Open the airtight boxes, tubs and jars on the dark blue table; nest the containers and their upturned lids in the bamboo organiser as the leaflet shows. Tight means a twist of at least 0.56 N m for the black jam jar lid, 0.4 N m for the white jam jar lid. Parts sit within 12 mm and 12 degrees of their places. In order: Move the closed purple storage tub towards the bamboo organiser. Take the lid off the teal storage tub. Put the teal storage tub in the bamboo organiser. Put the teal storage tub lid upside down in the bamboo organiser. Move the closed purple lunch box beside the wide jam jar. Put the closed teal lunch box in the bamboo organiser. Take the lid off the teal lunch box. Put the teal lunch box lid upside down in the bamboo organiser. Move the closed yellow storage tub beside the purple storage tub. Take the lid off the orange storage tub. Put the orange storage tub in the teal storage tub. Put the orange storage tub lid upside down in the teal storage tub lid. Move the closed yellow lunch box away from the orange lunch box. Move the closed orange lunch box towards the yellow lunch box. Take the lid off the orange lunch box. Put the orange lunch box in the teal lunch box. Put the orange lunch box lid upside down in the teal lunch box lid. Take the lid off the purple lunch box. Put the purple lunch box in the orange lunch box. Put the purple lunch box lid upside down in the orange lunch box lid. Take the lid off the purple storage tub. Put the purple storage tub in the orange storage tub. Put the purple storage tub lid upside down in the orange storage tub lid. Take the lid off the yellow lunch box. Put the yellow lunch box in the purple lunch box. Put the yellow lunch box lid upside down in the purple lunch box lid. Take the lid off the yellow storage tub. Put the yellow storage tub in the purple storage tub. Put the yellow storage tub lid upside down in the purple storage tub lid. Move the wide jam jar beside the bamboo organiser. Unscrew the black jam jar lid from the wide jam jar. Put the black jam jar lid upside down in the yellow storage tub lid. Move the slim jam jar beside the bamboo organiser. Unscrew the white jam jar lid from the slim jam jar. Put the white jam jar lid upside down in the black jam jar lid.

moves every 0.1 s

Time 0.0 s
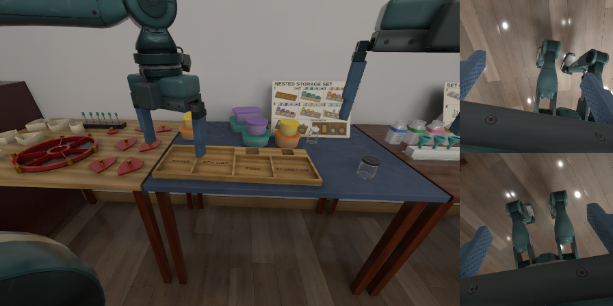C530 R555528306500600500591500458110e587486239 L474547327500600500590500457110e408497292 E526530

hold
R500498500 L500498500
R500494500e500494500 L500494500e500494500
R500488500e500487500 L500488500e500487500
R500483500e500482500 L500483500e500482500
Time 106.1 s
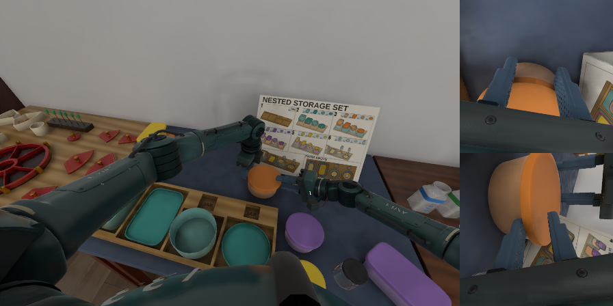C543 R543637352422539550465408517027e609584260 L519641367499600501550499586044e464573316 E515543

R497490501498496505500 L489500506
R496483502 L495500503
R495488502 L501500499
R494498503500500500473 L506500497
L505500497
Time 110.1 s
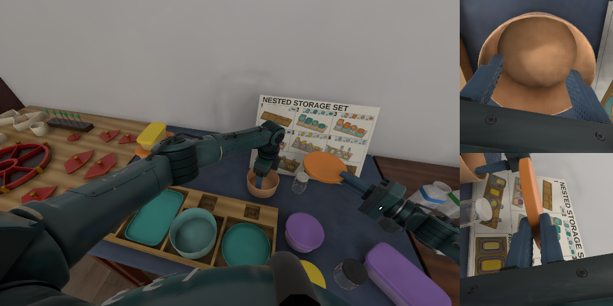C543 R581609336435500576501400500010e624584224 L533641359499600501550500587074e474572313 E515543

L500504500
L500502500
hold
hold
hold
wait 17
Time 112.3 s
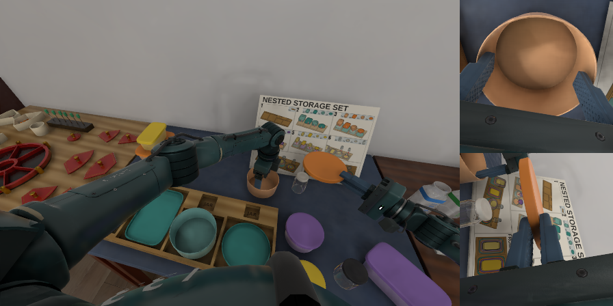C543 R581609336435500576501400500010e624584224 L533642359499600501550499587092e474572313 E515543

R500500500496500505500 L499496500
R500499500491500511500 L497490498500501500500
R500497500484500519500 L490482492500504500500
R500496500477500527500 L482477485500507500500
R499496500473500531500 L473476478500509500500
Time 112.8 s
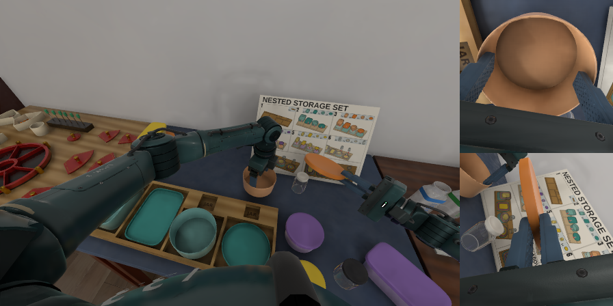C543 R581607336435500576534410529010e626581224 L527634354499600502556499583092e463572317 E515543

R499496500472500533500 L467477471499511500500e447495509
R500497500471500535500 L461479467499513500500e445493505
R500497500469500537500 L458480464499515500500e445494500
R500498500468500538500 L456483461499515500500e447494496
R500499499468500538500 L455487461499515500500
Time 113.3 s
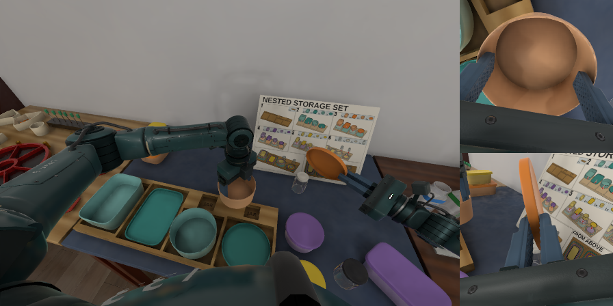C543 R581606336435499576575480564010e628576227 L505623335500600502576498565092e433569318 E515543

R500500499468500538500 L454491461499516501500
R500502500468500538500 L455494460499516501500
R500503500468500538500 L456497461499516501500
R500503500468500538500 L458500463499515501500
R500503500468499538500 L465503470499512500500
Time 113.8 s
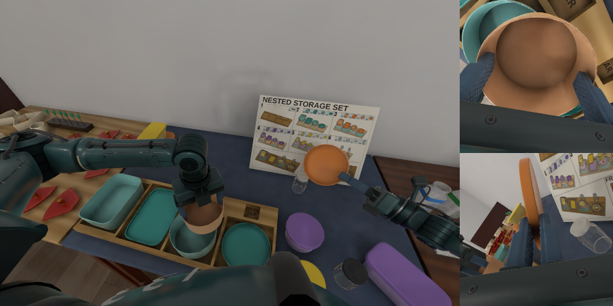C543 R581607336435499576554569548010e630572229 L481621314500600502591499541092e407566309 E515543

R500503500469499537500 L474506478499509500500
R500502500471500535500 L485507486499506501500
R500502500473500532500 L493506494
R500502500480500524500 L498504498
R499501500487500516500 L499502500500500500500
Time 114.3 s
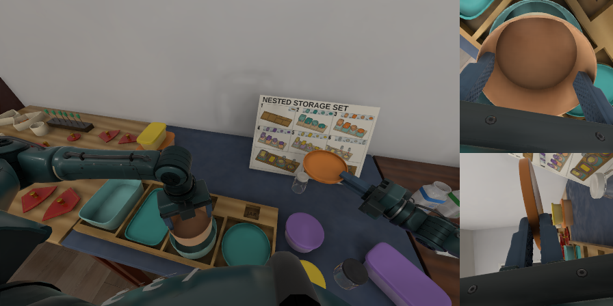C543 R581608336435498576504600506010e630569232 L475624309500600501594500534092e400566303 E515543

R499501500493500508500 L500500500
R500500500
hold
R500500500500500500500
hold
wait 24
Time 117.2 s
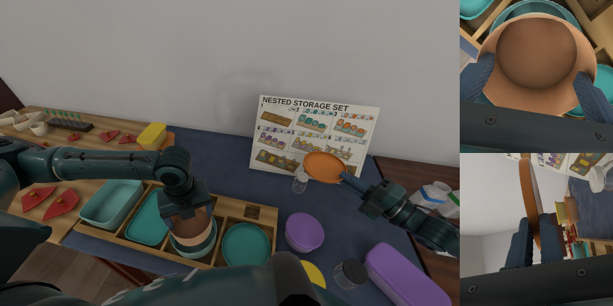C543 R581609336435498576500600502010e630569232 L475624309500600502594500534092e400566303 E515543

L500506500
L500514499
L500521499e504505500
L500526499
L500526500
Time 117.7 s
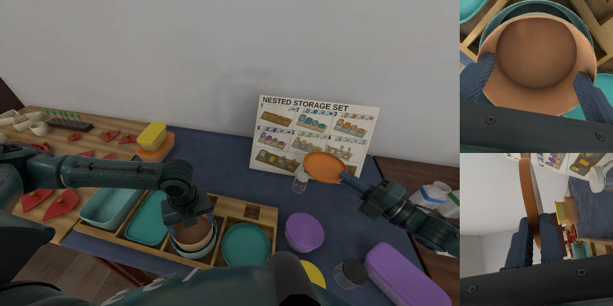C543 R581609336435499576500600502010e630569232 L475635309500600501594500534092e400568303 E515543

L500523500
L500516500
L500508500500500501490
L500503500500500500490
L500501500500500500490
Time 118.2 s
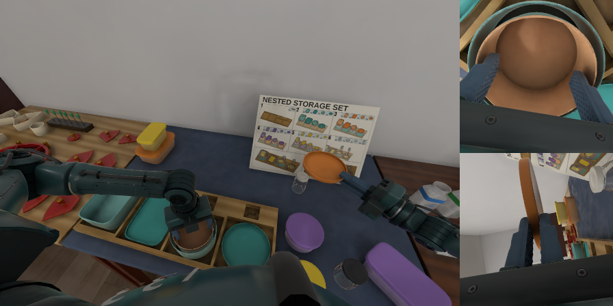C543 R581608336435498576500600502010e630569232 L475641309500600501594500534081e401571302 E515543

L500500500500500500491
hold
hold
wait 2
R492500498500497501500 L500494500
R481500496500493501500 L500486500
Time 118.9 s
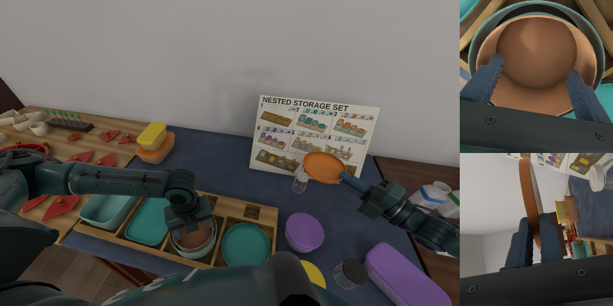C543 R579609336434498575499600502010e630569232 L475640309499600501594500534073e401571302 E515543

R466501494500489500500 L500476500
R452502491500485500500e495500520 L500467500
R443502489500481500500e492501527 L500460500
R438502488500479500500 L500457500
R436502487500478500500 L500456500
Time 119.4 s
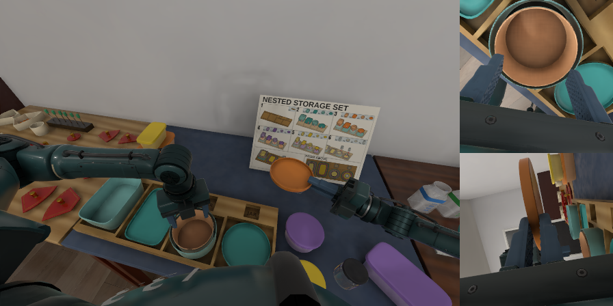C543 R552609330414498552498600502010e626570244 L475620309500600502594500534073e400564304 E515543

R437502486500478500500 L501457501e502481507
R442502487499480500500 L508462504500497500500e511482512
R450502489499483500500 L518470509500494500512e521489517
R464502492500488500500 L532480516499491500500
R477501495500492500500 L544490522499488500500
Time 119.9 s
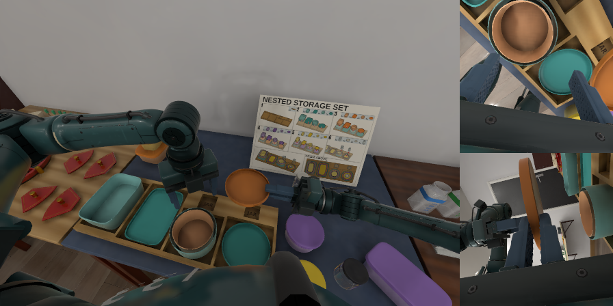C543 R523610324402498520498600501010e616573261 L483602313500600501591500542085e408557312 E515543

R490500498500496500500 L552497525500485500500
L552501525500485500500
L544504521500488500500
R500500500 L532507516501491499500
L518508510501494499500
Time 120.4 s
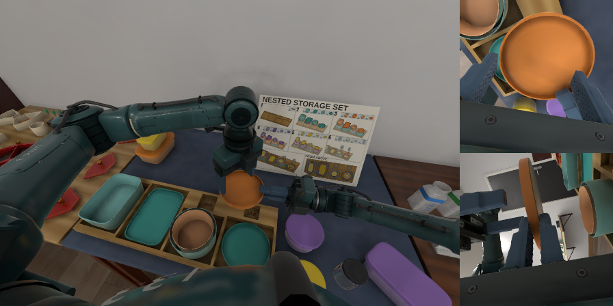C543 R521610323401498516498600500010e614573263 L507602325499600501578500562085e433559321 E515543

L508508504
hold
hold
hold
L499507500501500501500
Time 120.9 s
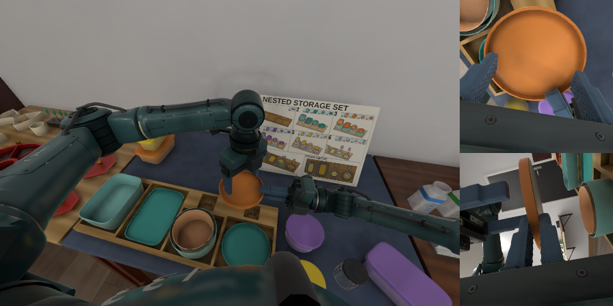C543 R521610323401498516498600500010e614573263 L510604326499600501577500564085e435560321 E515543

L500513499
L500514499500500501500
L500511499
L500506500
L500502500500500500525
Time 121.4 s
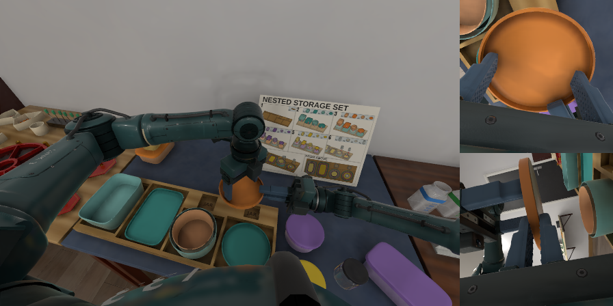C543 R521610323401498516498600500010e614573263 L510610326498600502577501564085e435562321 E515543

L500501500
hold
hold
hold
hold
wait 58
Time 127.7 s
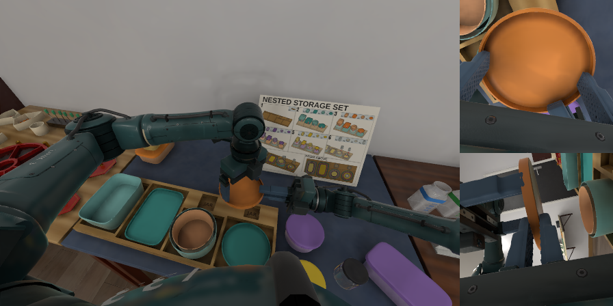C543 R521610323401498516498600500010e614573263 L510610326498600501577501564102e435563321 E515543

R500500500500500500517
hold
hold
hold
R502500500
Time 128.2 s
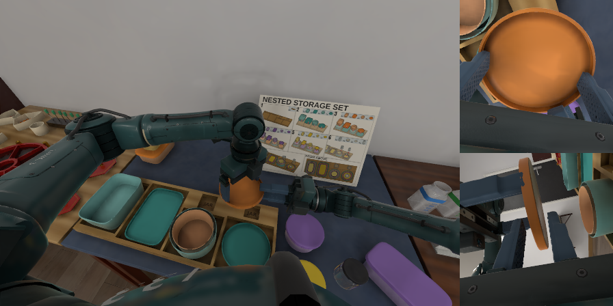C543 R521610323401498516498600500027e614573263 L510610326498600502577501564102e435563321 E515543

R507500499
R514500498 L500501499500501500500
R523501496 L501507494500505500500
R527501495 L502515487500511500500
R524501496 L504526477500519499500e501510497
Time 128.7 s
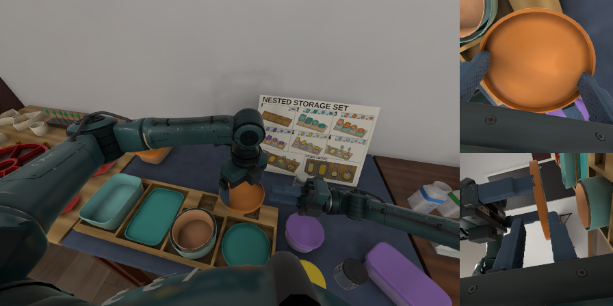C543 R530610322401498516498600501027e618571259 L510613323498600502582501557102e436564320 E515543

R516500497 L505535469500525499500e503514496
R507500499 L505542463500529499500e506520494
R502500500 L506543462500530499500e508520494
L505538469500525499500
L504531478499518500500
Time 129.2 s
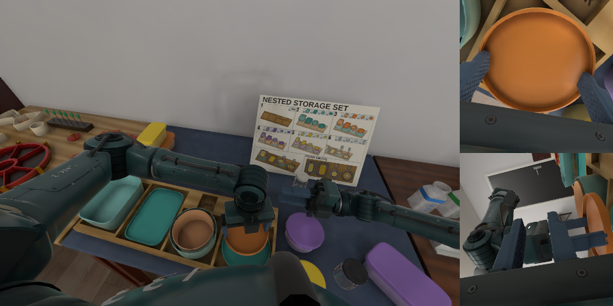C543 R534611321401498516498600500027e619570258 L513635305500600502600500510102e439574317 E515543

L502521488499511500500
L501511495
L500504499
L500501500500500500500
L500500500
hold
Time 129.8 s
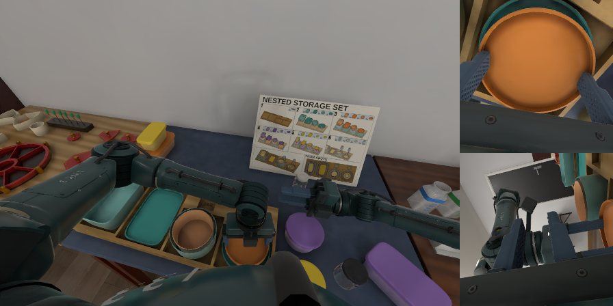C543 R534611321401498516498600500027e619570258 L514642302500600502600500500102e440577316 E515543

hold
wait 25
L500505500
L499509500
L499513500500500501500
L500514501
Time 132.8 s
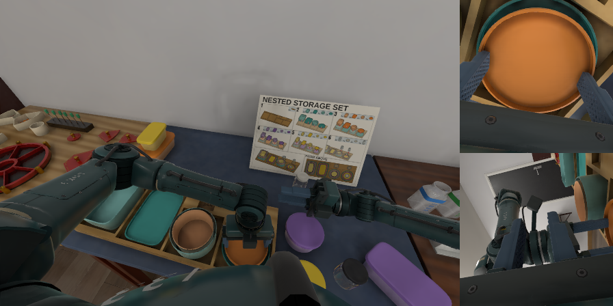C543 R534611321401498516498600500027e619570258 L513645302499600502600501500102e441579315 E515543

L500510500
L500506500500500500490
L500503500500500500490
L500500500500500500490
L500500500500500500497
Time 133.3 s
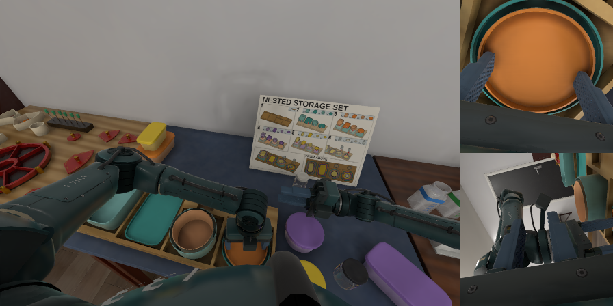C543 R534611321401498516498600500027e619570258 L513648302499600501600501500092e441580315 E515543

L500500500
hold
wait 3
L500495500
L500490500
L500486500
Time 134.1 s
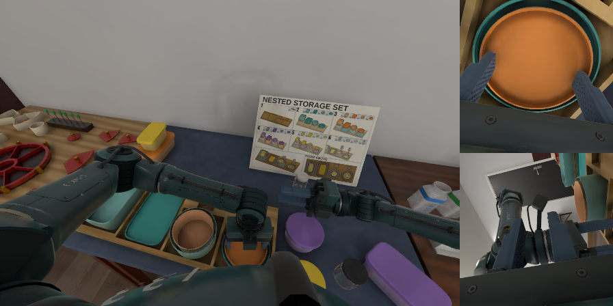C543 R534611321401498516498600500027e619570258 L513646302499600502600501500089e441579315 E515543

L500484500e499490505
L500485500
L500488500
L500493500
hold
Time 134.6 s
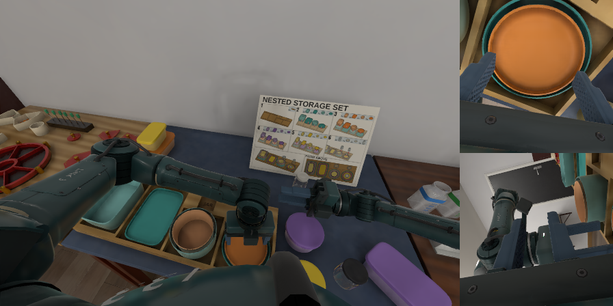C543 R534611321401498516498600500027e619570258 L513639302499600502600501500089e441576317 E515543

hold
B500500499
B497503494
B493507486
B489513475
B485518465
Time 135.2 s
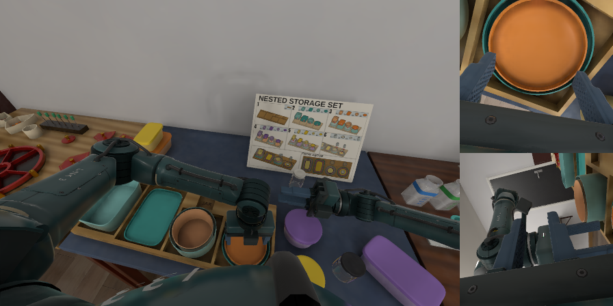C543 R534611321401498516498600500027e619570258 L513639302499600501600501500089e440576317 E515543

B481523456
B478527448
B475530442
B473533436
B471536431
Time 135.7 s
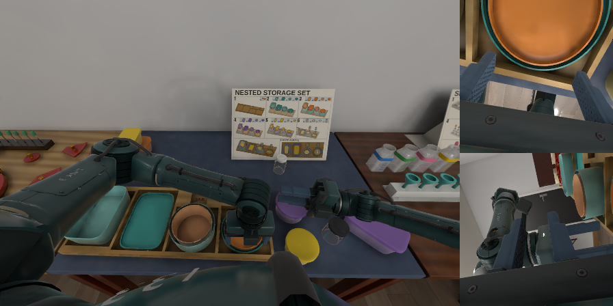C543 R534611321401498516498600500027e619570257 L513639302499600501600501500089e440576317 E515543

B470538429
B470538428
B470538428
B471537429
B472535433
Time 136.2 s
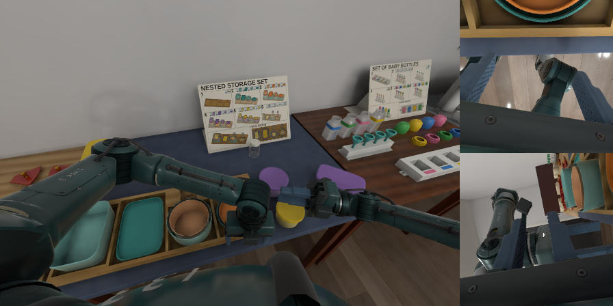C543 R534611321401498516498600501027e619570258 L513639302499600502600501500089e441576317 E515543

B474532438
B477529444
B479525451
B482521459
B486516468
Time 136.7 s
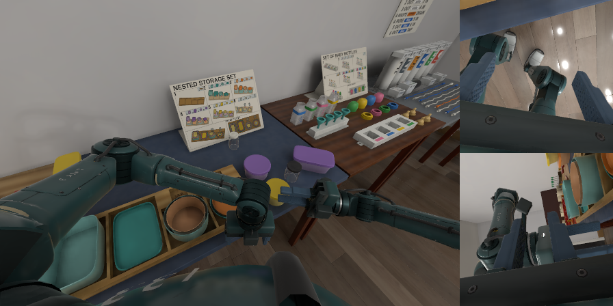C543 R534611321401498516498600501027e619570258 L513639302499600502600501500089e441576317 E515543

B491511478
B496505489
hold
hold
hold
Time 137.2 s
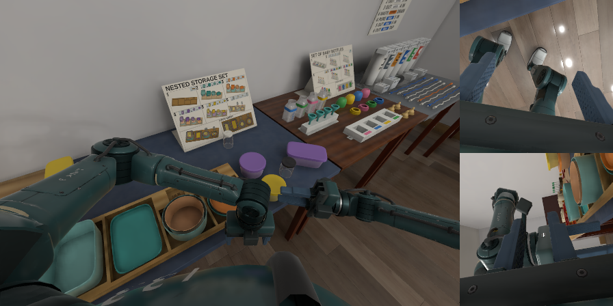C543 R534611321401498516498600500027e619570257 L513639302499600501600501500089e440576317 E515543

hold
L493496502500499500513
L485492505
L473486509500497500500
L463482512500496500500
